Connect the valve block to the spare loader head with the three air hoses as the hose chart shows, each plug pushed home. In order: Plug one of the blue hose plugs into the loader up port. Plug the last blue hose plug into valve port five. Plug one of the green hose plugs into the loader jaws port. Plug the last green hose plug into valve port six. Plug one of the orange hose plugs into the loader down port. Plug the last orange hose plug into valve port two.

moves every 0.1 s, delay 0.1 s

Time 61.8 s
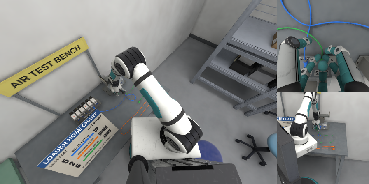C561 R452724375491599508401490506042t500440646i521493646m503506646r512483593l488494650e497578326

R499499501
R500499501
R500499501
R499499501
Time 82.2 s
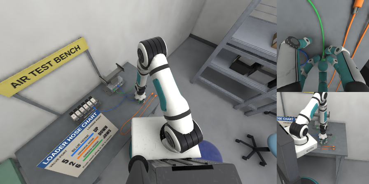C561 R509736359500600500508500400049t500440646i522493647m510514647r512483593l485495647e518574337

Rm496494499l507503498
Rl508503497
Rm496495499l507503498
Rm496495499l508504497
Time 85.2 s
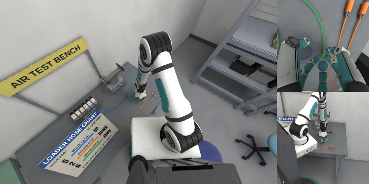C561 R509727359500600500508500400047t500440646i522493647m509512648r512483593l484495647e520567333

Rm504505500l495498500
Rm504505500l497499500
Rm503505500
Rm502503499
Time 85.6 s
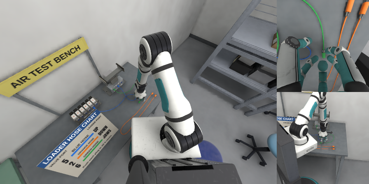C561 R509727359500600500508500400052t500440646i522493647m513518648r512483593l479493647e520567333

hold
hold
R501506498500498500500
R501514497500496500500
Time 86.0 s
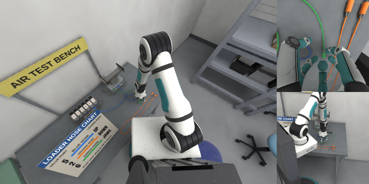C561 R509728359500600500509500400054t500440646i522493647m514520647r512483593l479493647e520568334

R501518497
R501518498
R501514499
R501509499
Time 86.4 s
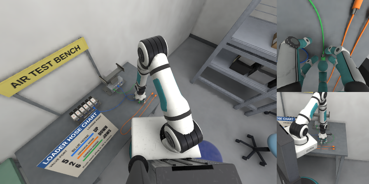C561 R509736358500600499511499401054t500440646i522493647m514520647r512483593l479493647e518574337

R501504499
hold
Ri499499500
hold
Rm499499500
Rl499500501
Ri499499501
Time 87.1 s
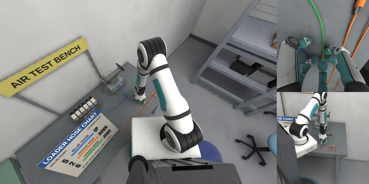C561 R509737358500600499511499401054t500440646i521493647m514520647r512483593l479493647e518575338

R501500499
R501499499
Ri501500500
R501499499i503500499m501501500l500500499
hold
Ri501500500
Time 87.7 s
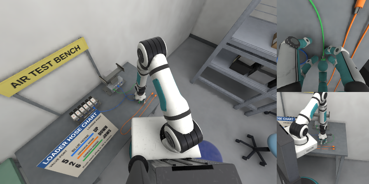C561 R509737358500600500511500401053t500440646i521493647m514519647r512483593l479493647e518575337

hold
Ri499500500
Ri499500500m496495500l506502500
hold
Rm496495500l506502500
Rm496495500l506502500
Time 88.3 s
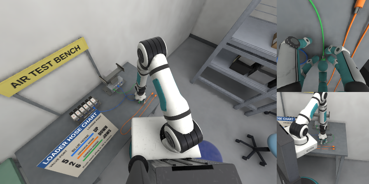C561 R509737358500600500511499401051t500440646i522493646m512516647r512483593l483495646e518574337

Rm496495500l506502500
Rm496495499l506502499
Rm496494499l507502499
Rl506502499
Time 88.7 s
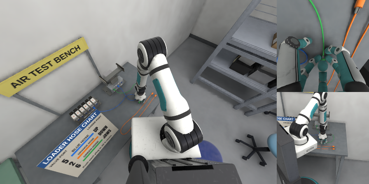C561 R509736358500600500511499401047t500440646i522493646m509512647r512483593l488496647e518574337

Rm496494499l506503499
Rl507504498
Rm495494498l509506495
Rm495493497l511507493
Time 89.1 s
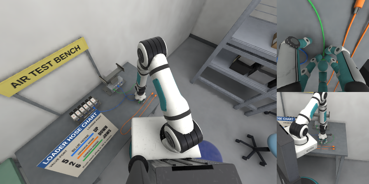C561 R509736358500600499511499401046t500440646i522493646m507510649r512483593l491496648e518574337

Rl509507494
hold
hold
hold
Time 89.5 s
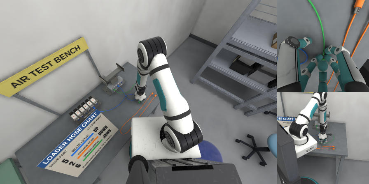C561 R509736358500600499511499401045t500440646i522493646m507509649r512483593l492497648e518574337

R501500499
R501499499
R501497499
R501494499
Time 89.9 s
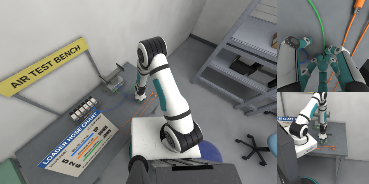C561 R509736358500600499511499401046t500440646i522493646m508509650r512483593l493498647e518574337

R501490499l499500499
R501488499l497499500
R501486499l495498500
R501486499m498497499l500500499
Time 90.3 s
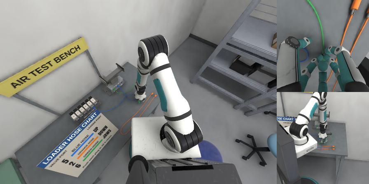C561 R509732358500600500511500401042t500440646i522493646m504505647r512483593l492497647e519570335

R501488499l503501498
R501491499
Rl503501499
Rl503501499
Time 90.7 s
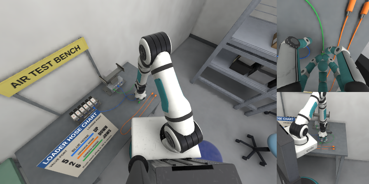C561 R509728358500600500511500401041t500440646i522493646m504503647r512483593l491497646e520567333

hold
hold
Rm503506501l494498501
hold
Rm503506501l494498501
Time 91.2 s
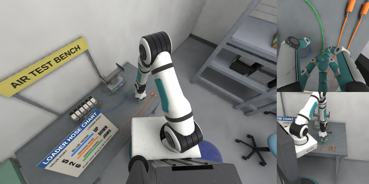C561 R509728358500600500511500401043t500440646i522493646m506507647r512483593l489496647e520567333

Rm503506501l494498500
Rm503506501l494498500
Rm504506500l494498500
Rm504505500l495498500
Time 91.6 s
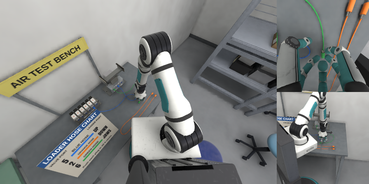C561 R509728358500600500511499401048t500440646i522493646m509513648r512483593l482494647e520567333

Rm504505500l497499500
Rm504505500
Rm503504499
hold
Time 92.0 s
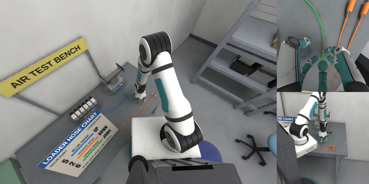C561 R509728358500600500511499401053t500440646i522493646m513518648r512483593l479493647e520567333

hold
R500506499500501500500
R500514498500502500500
R500518498
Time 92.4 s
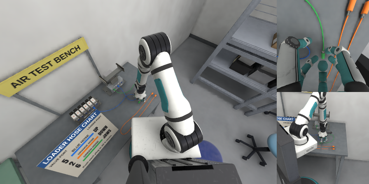C561 R509731358500600499510499400054t500440646i522493646m515520647r512483593l479493647e519569335

R501517498
R501513499
R501509499
R501504499
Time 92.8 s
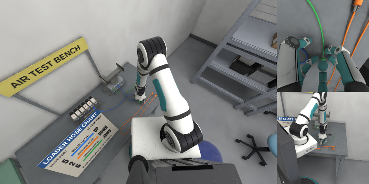C561 R509736358500600499510499400054t500440646i522493646m515520647r512483593l479493647e518574337

hold
Rm499500500
Ri499500500
Rm499499500
Ri499501501
hold
R501500499
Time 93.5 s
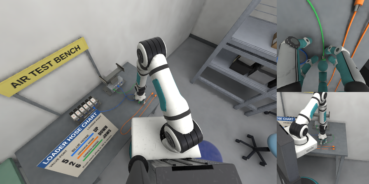C561 R509737358500600499510499400054t500440646i521493647m514520647r512483593l479493647e518575337

R501499499i501500500
Ri502499499m501501500
hold
hold
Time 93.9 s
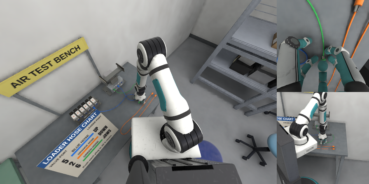C561 R509737358500600499510499400054t500440646i521493646m514519647r512483593l479493647e518575337

Ri500500501
hold
hold
Ri501500500m496495500l506502500
R501499499i499500499
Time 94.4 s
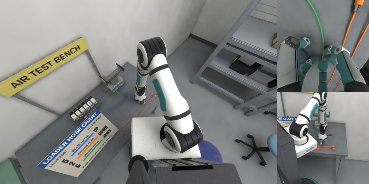C561 R509737358500600499510499400054t500440646i522493647m515520647r512483593l479493647e518574337

Ri498501499m496495500l506502500
Ri499500500m496495500l506502500
Rm496495499l506502499
Rm496494499l506502499
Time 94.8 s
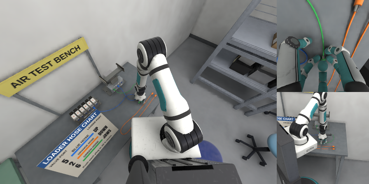C561 R509736358500600499510499400049t500440646i521493646m510514647r512483593l486495647e518574337

Rm496494499l506502499
Rm496494499l506503499
Rm496495499l506503499
Rm495495499l506504499
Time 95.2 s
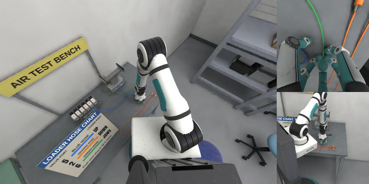C561 R509736358500600499510499400046t500440646i521493647m508509648r512483593l490496648e518574337

Rl508505497
Rm493495497l508505495
Rm490492494l505505496
hold
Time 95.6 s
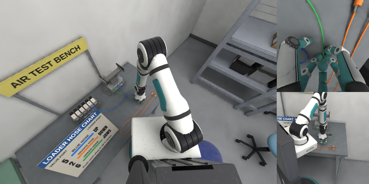C561 R509736358500600499510499400045t500440646i521493647m507509649r512483593l491497649e518574337

hold
R501500499
R501498499
R500496499
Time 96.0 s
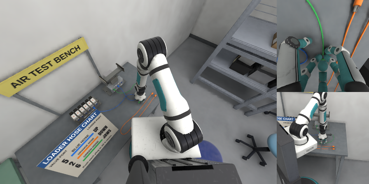C561 R509736358500600499510499400044t500440646i521493647m506508649r512483593l490496649e518574337

R500494499
R501491499
R501488499
R501486499
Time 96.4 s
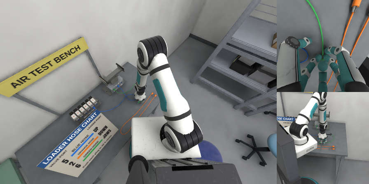C561 R509733358500600499510499400044t500440646i521493647m505508648r512483593l489496649e519571335

R501486499
R501488499
R501491499
R501494500
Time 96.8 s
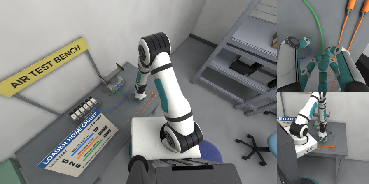C561 R509729358500600499510499400044t500440646i521493647m505508648r512483593l489496649e520568333

hold
hold
hold
hold
R492499495500505501500
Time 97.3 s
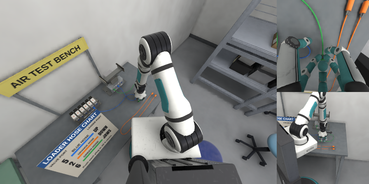C561 R509727358500600499510499400044t500440646i521493647m505508648r512483593l489496649e520567333

R481498492501511501500
R468498488501517500500
R459497485500521501500
R454497483500523501500
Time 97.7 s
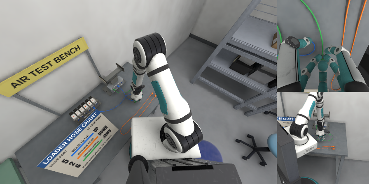C561 R496727353499600500487500401044t500440646i521493647m505508648r512483593l489496649e512566328

R453497482500525501500
R453497482500526501500
R452497482500526502500
R452497482500525502500
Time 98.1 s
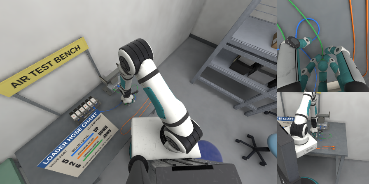C561 R475726346499600501452500413044t500440646i521493647m505508648r512483593l489496649e500567320

R452496482500525502500
R452496483500526502500
R452497483500526502500
R452497482500526501500
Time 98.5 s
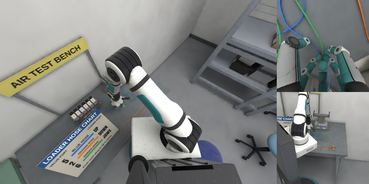C561 R457725340497600502426499433044t500440646i521493647m505508648r512483593l489496649e493569314

R452496482500525502500
R454496483500525502500
R457497483499524502500
R462497484499520502500
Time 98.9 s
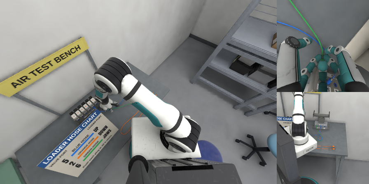C561 R437724333497600503407498465044t500440646i521493647m505508648r512483593l489496649e484573306

R469498486500516502500
R478498490501512502500
R486499493500508501500
R494499496500504501500
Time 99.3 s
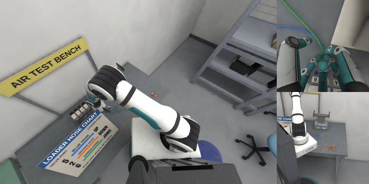C561 R424724328496600504401496486044t500440646i521493647m505508648r512483593l489497649e479576301

hold
hold
hold
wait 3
R498500508499505499500
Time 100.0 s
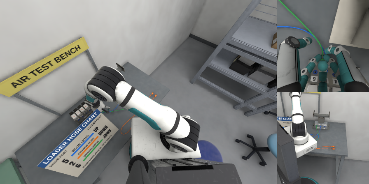C561 R423724328495600504401496488044t500440646i521493647m505508648r512483593l489497649e479577300

R495500516498511499500
R493499516498515499500
R493497511498516499500
R493497507499511500500
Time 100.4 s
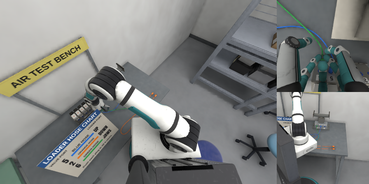C561 R421724333497600502400497505044t500440646i521493647m505508648r512483593l489497649e478580303

R494499506500505500500
R497500503
R499499501
hold
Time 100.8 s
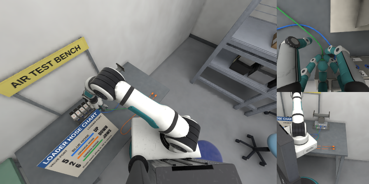C561 R419724336498600502401498512044t500440646i521493647m505508648r512483593l489497649e478582304

hold
hold
R500498500
R499498501501500501500
R499499501
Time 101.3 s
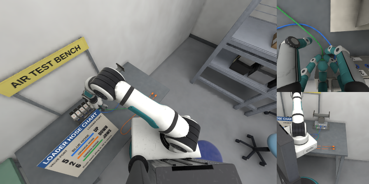C561 R418724336498600502401497512044t500440646i521493647m505508648r512483593l489497649e478582304

R499499501
R499499501
R499499501
R499499501
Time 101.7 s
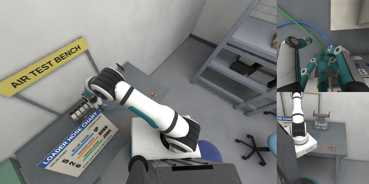C561 R417724337497600503401497512044t500440646i521493647m505508648r512483593l489496649e478583304

R499498501
R499498501
R499498501
R499498500501501502500
